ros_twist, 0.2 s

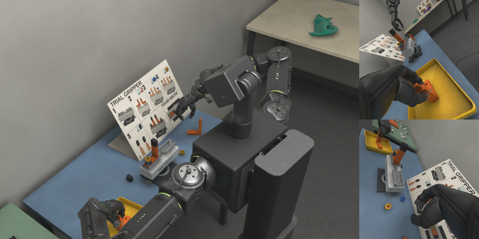R 458 -177 937, -2 -2 -100, 60 80 -3, 22, tips 13 23 103, 20 58 105, 5 59 104, -9 34 55, -18 33 49. L 313 321 832, -1 -6 -100, -42 91 -5, 13, tips 12 -26 105, 20 -51 105, 6 -51 105, -8 -34 49, -18 -35 43. Base. Camera -456 753 2035, 55 -53 -65, -70 -71 -1

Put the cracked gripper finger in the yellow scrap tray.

right_twist: {linear: {x: 0.026, y: -0.165, z: -0.092}, angular: {x: -0.20, y: 0.20, z: -0.25}}
right_gripper: {position: 0.027}
right_thumb: {thumb_x: -0.001, thumb_y: -0.041, thumb_z: 0.010}
right_index: {index_x: 0.003, index_y: 0.017, index_z: 0.003}
right_middle: {middle_x: 0.000, middle_y: 0.018, middle_z: 0.006}
right_ring: {ring_x: 0.000, ring_y: 0.000, ring_z: 0.005}
right_little: {little_x: 0.001, little_y: 0.004, little_z: 0.005}
left_twist: {linear: {x: 0.001, y: -0.002, z: 0.044}, angular: {x: 0.00, y: 0.00, z: 0.00}}
left_gripper: {position: 0.016}
left_thumb: {thumb_x: 0.000, thumb_y: 0.012, thumb_z: 0.001}
left_index: {index_x: 0.000, index_y: -0.009, index_z: 0.001}
left_middle: {middle_x: -0.001, middle_y: -0.015, middle_z: 0.001}
left_ring: {ring_x: 0.000, ring_y: 0.000, ring_z: 0.000}
left_little: {little_x: 0.000, little_y: 0.000, little_z: 0.000}
cmd_vel: {linear: {x: 0.000, y: 0.000}, angular: {z: 0.00}}
